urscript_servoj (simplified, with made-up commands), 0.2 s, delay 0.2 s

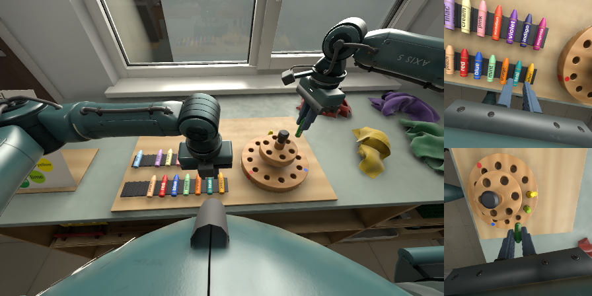R joints 100 54 -95 102 -83 92 -50, 462 -255 155, 0 1 -100, 99 14 0, 14. L joints 81 21 -85 119 76 -95 96, 348 17 88, 12 -1 -99, -1 -100 1, 21. Torso joints 281. Base. Head -3 49. Camera 107 -4 466, 66 -3 -75, -5 -100 0
right: servoj([1.7463, 0.9346, -1.6506, 1.7768, -1.4513, 1.6035, -0.8671])
right: rq_move(222)
left: servoj([1.4067, 0.3583, -1.4895, 2.0761, 1.3253, -1.6667, 1.6838])
left: rq_move(205)
set_torso([0.281])
set_base([0.000, 0.000, 0.0000])
set_head([-0.0507, 0.8496])

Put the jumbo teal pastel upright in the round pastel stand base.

right: servoj([1.7055, 0.9395, -1.7038, 1.7887, -1.4929, 1.5218, -0.8640])
right: rq_move(234)
left: servoj([1.3469, 0.3729, -1.5049, 2.0110, 1.3714, -1.6414, 1.6272])
